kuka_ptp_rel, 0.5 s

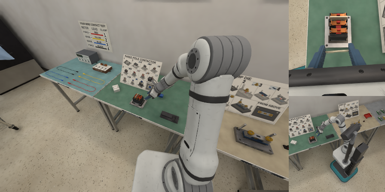R joints -12 21 120 61 35 64, 533 217 136, 18 56 -81, 97 -23 6, 50. Torso joints 504. Base. Head 9 46. Camera 3 162 687, 69 10 -72, 15 -99 0

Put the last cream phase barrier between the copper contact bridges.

PTP_REL {A1 -6.59, A2 6.06, A3 -7.84, A4 -0.20, A5 -2.18, A6 10.00}
GRIP(41.1)
